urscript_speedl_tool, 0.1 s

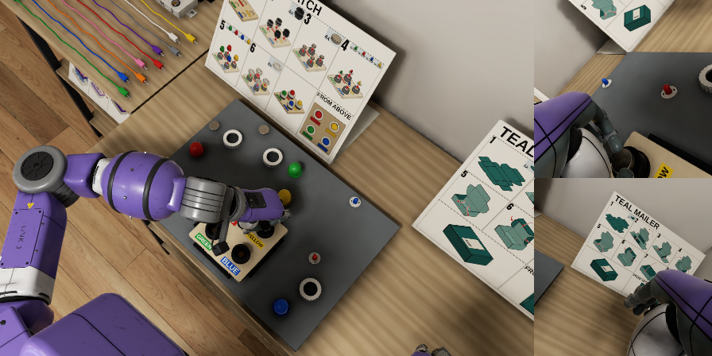R 180 719 17, 0 100 0, 77 0 63, 96, tips 15 -12 123, 21 106 124, 4 106 125, -13 107 122. L -8 933 319, 0 100 0, -94 0 -34, 10, tips 18 -29 107, 18 -63 108, 7 -45 65, -10 -42 57. Base. Camera 987, 0 91 42, 100 0 0

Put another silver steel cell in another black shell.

speedl(in_tool([0.000, 0.000, 0.000, 0.00, 0.00, 0.00]), a=5) # right
rq_move(0) # right
set_thumb([0.000, 0.000, 0.000]) # right
set_index([0.000, 0.000, 0.000]) # right
set_middle([0.000, 0.000, 0.000]) # right
set_ring([0.000, 0.000, 0.000]) # right
speedl(in_tool([0.000, 0.000, 0.000, 0.00, 0.00, 0.00]), a=5) # left
rq_move(236) # left
set_thumb([-0.005, 0.013, 0.007]) # left
set_index([-0.007, -0.019, 0.007]) # left
set_middle([0.000, 0.000, 0.000]) # left
set_ring([0.000, 0.000, 0.000]) # left
set_base([0.000, 0.000, 0.00])
